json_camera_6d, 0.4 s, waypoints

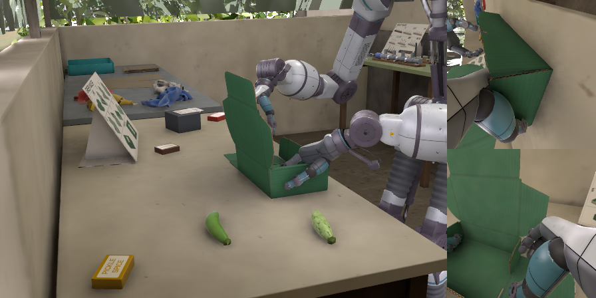R 119 -57 1610, 22 95 -23, -91 11 -41, 63, tips 21 17 153, 30 100 154, 6 99 155. L 175 95 1338, -71 67 -20, 38 14 -91, 4, tips 18 -46 151, 30 -71 153, 6 -71 153. Base. Camera 1285, -3 -96 -28
{"right": {"position": [0.119, -0.057, 1.610], "rotation": [0.358, -0.298, -0.885, -0.907, 0.112, -0.405], "gripper": 0.063, "thumb": [0.021, 0.017, 0.153], "index": [0.030, 0.100, 0.154], "middle": [0.006, 0.099, 0.155]}, "left": {"position": [0.175, 0.095, 1.338], "rotation": [0.586, 0.727, 0.357, 0.382, 0.141, -0.913], "gripper": 0.004, "thumb": [0.018, -0.046, 0.151], "index": [0.030, -0.071, 0.153], "middle": [0.006, -0.071, 0.153]}, "base": [0.000, 0.000, 0.000]}

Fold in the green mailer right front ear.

{"right": {"position": [0.151, -0.092, 1.665], "rotation": [0.712, -0.154, -0.685, -0.672, 0.136, -0.728], "gripper": 0.063, "thumb": [0.021, 0.017, 0.153], "index": [0.030, 0.099, 0.154], "middle": [0.006, 0.099, 0.154]}, "left": {"position": [0.177, 0.108, 1.341], "rotation": [0.555, 0.757, 0.344, 0.378, 0.139, -0.915], "gripper": 0.000, "thumb": [0.024, -0.065, 0.144], "index": [0.030, -0.059, 0.149], "middle": [0.006, -0.066, 0.151]}, "base": [0.000, 0.000, 0.000]}
